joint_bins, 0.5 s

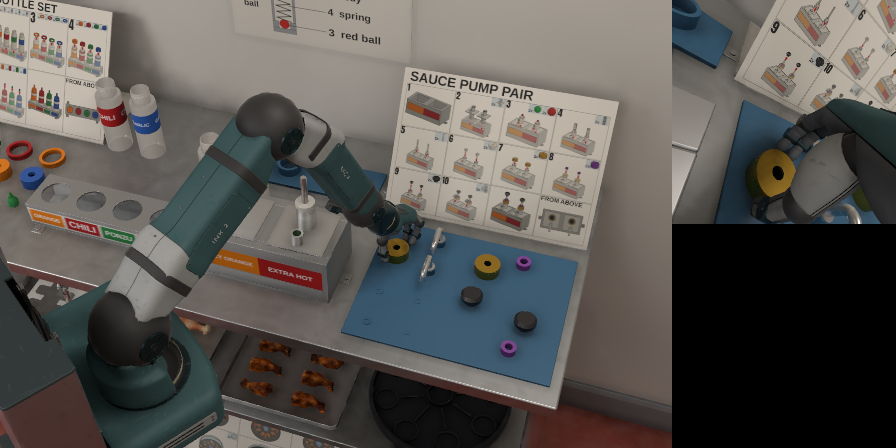R joints -10 52 101 -10 0, 649 114 23, 0 0 -100, 99 17 0, 55, tips 15 12 125, 21 83 126, 4 82 126. Torso joints 673. Base. Camera -166 -826 1350, 41 57 -71, 80 -61 -3

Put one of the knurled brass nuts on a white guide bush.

128 129 128 127 128 108 128 130 128 128 121 128 128 120 128 128 128 128 128
